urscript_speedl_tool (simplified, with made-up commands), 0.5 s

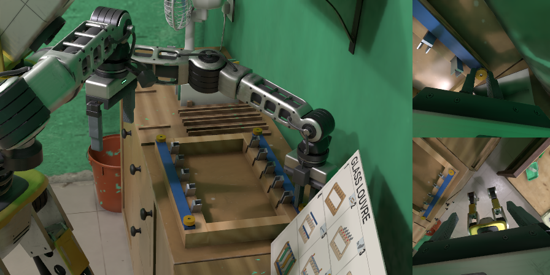R -147 615 1086, 0 100 0, -38 0 -92, 110. L 270 870 1224, 0 100 0, 74 0 -68, 25. Base. Camera 941, 2 50 87, 100 -5 0

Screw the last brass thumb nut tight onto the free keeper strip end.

right: speedl(in_tool([0.000, 0.000, 0.000, 0.00, 0.00, 0.00]), a=5)
right: rq_move(0)
left: speedl(in_tool([0.000, 0.000, 0.001, 0.01, 0.00, -1.48]), a=5)
left: rq_move(163)
set_base([0.000, 0.000, 0.000])
